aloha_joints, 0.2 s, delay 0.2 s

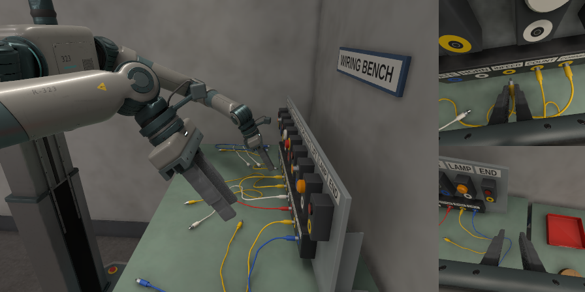R joints 79 71 -80 123 59 -70 56, 622 -390 320, 57 1 -82, 1 -100 0, 34. L joints 58 37 -76 89 40 -66 58, 740 237 82, 48 1 -88, 1 -100 0, 13. Torso joints 859. Base. Camera 667 -794 607, -13 91 -38, 99 12 -3
[1.004, 0.649, -1.335, 1.557, 0.701, -1.151, 1.014, 0.10, 1.379, 1.244, -1.397, 2.154, 1.021, -1.225, 0.973, 0.27, 0.859, 0.000, 0.000, 0.000]

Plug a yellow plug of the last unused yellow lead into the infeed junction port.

[1.002, 0.643, -1.335, 1.540, 0.698, -1.141, 1.007, 0.00, 1.379, 1.245, -1.397, 2.154, 1.021, -1.225, 0.972, 0.27, 0.859, 0.000, 0.000, 0.000]
